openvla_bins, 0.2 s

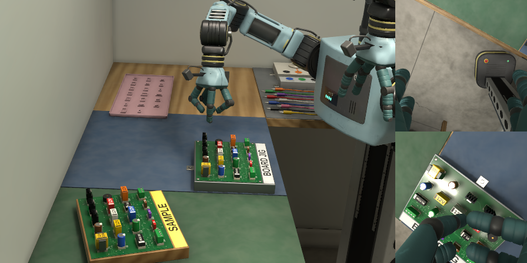R 33 -38 1583, -5 99 15, -59 -15 79, 0, tips 1 0 132, 19 13 106, -19 13 105, -19 -13 106. L 337 -59 1159, -5 91 41, -44 -38 81, 112, tips 19 66 131, 19 -66 131, -19 -66 131, -19 66 131. Base. Camera 755, 5 -91 -40

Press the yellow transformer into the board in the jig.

128 128 129 128 128 128 0 128 128 128 128 128 128 128 128 128 128 128 128 128 128 128 128 128 128 255 128 128 128 128 128 128 128 128 128 128 128 128 128 128 128
